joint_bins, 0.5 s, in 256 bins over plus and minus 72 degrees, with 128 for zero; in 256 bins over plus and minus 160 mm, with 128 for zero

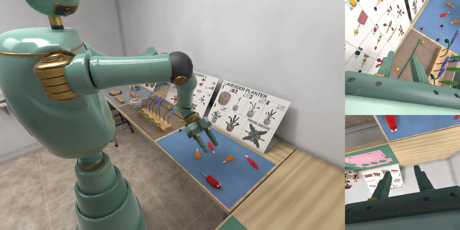R joints 98 15 -144 88 -143 102 -55, 495 -310 187, 22 -77 -60, 96 28 0, 50. L joints 50 34 -2 50 100 -106 -39, 598 406 250, 39 -57 -73, -82 -57 0, 38. Torso joints 434. Base. Camera 134 -782 688, 32 79 -51, 92 -39 -2

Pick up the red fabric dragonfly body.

132 127 125 132 130 127 133 116 125 130 128 136 131 128 131 87 93 128 128 128
